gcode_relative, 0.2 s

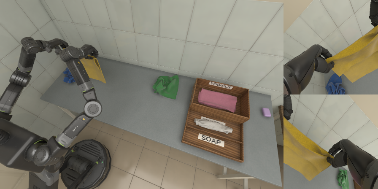R 641 -158 403, 28 4 -96, 95 10 28, 5, tips 16 39 123, 21 59 126, 4 58 125, -13 53 122, -27 55 109. L 638 52 402, 28 -4 -96, -96 7 -28, 4, tips 16 -42 121, 21 -60 125, 4 -61 125, -13 -57 122, -27 -59 109. Base. Camera 128 -771 1010, 48 25 -84, 36 -93 -7

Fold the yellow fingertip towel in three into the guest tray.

T1 G91 G1 X0.0 Y0.0 Z0.0 A0.0 B0.0 C0.0 S0.0
T2 G91 G1 X0.0 Y0.0 Z0.0 A0.0 B0.0 C0.0 S0.0
M100 (base) 2.3 -20.6 0.1
